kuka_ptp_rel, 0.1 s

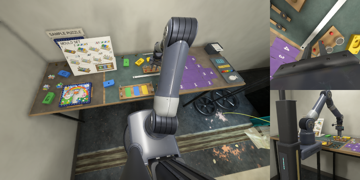R joints 13 49 79 0 52 -161, 559 -116 82, -1 0 -100, 54 84 -1, 26. Torso joints 524. Base. Camera 25 144 732, 46 -7 -89, -15 -99 0

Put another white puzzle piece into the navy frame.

PTP_REL {A1 2.01, A2 1.39, A3 -2.76, A4 -0.18, A5 1.45, A6 0.55}
